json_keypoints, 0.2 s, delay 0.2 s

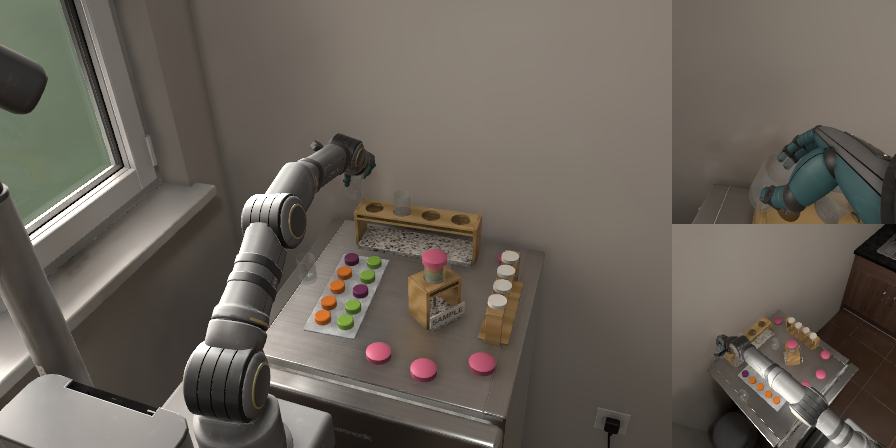R 753 86 184, 25 40 -88, 93 -35 11, 35, tips 13 14 104, 17 62 105, 3 61 105. Base. Camera -424 -435 906, 75 37 -55, 39 -92 -8
{"arm": {"points": [723.1, 37.4, 289.4, 728.0, 95.3, 180.9, 778.9, 76.0, 186.7], "thumb": [12.7, 14.4, 104.5], "index": [16.5, 62.2, 105.0], "middle": [2.7, 61.5, 105.1]}, "base": [0.0, 0.0, 0.000]}

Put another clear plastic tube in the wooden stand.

{"arm": {"points": [725.9, -9.7, 265.3, 745.7, 47.8, 159.9, 781.0, 29.3, 164.1], "thumb": [15.8, 49.2, 92.3], "index": [16.5, 39.6, 98.3], "middle": [3.6, 48.4, 101.1]}, "base": [0.1, 0.1, 0.000]}
